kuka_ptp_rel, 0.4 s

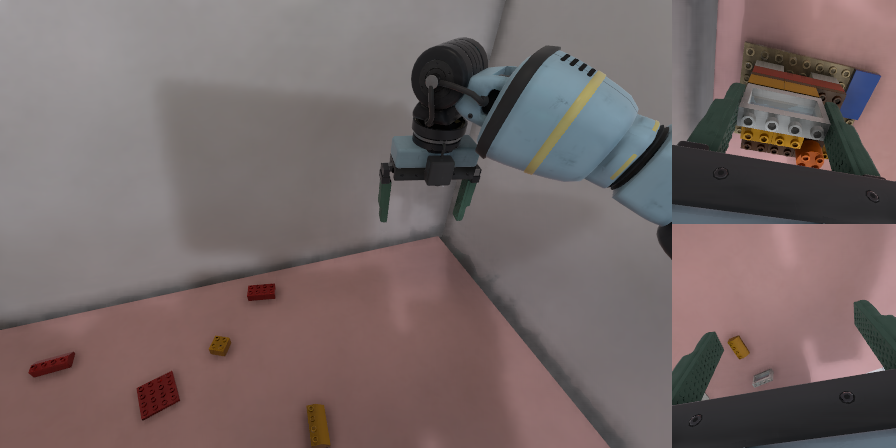R joints 113 23 -78 72 -93 102 -132, 588 -154 314, 0 0 -100, 0 -100 0, 110. L joints 97 72 -107 37 113 -69 -24, 382 763 97, 0 0 -100, 26 -96 0, 63. Torso joints 450. Base. Camera 174 -3 634, 77 -3 -63, -3 -100 0

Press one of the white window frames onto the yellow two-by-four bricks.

R: PTP_REL {A1 0.02, A2 0.00, A3 0.01, A4 0.07, A5 0.01, A6 0.02, A7 0.07}
L: PTP_REL {A1 -0.33, A2 -0.06, A3 0.30, A4 -0.65, A5 0.20, A6 -0.14, A7 -0.59}
L: GRIP(53.1)
